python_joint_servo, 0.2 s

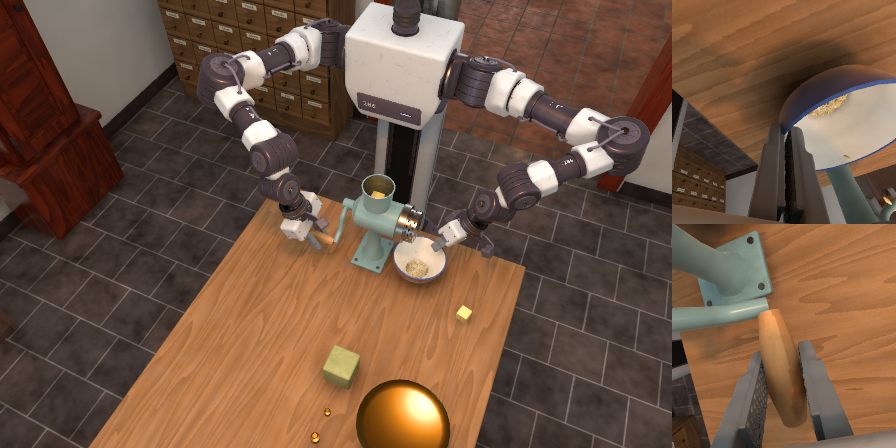R joints 104 21 -110 93 -56 27 79, 502 -25 82, -17 34 -93, 98 0 -18, 28. L joints 109 73 -124 132 -48 5 -155, 378 236 45, 9 -47 -88, 83 -44 33, 3. Torso joints 647. Camera 1194 344 1149, -56 -26 -79, -42 91 -1
right.servo_j([1.812, 0.370, -1.923, 1.631, -0.985, 0.463, 1.380])
right.gripper.move(0.028)
left.servo_j([1.910, 1.268, -2.162, 2.298, -0.836, 0.090, -2.714])
left.gripper.move(0.003)
torso.move(0.647)

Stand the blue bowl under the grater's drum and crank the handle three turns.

right.servo_j([1.734, 0.423, -1.907, 1.826, -0.950, 0.292, 1.475])
right.gripper.move(0.000)
left.servo_j([1.907, 1.271, -2.163, 2.299, -0.833, 0.087, -2.716])
left.gripper.move(0.000)
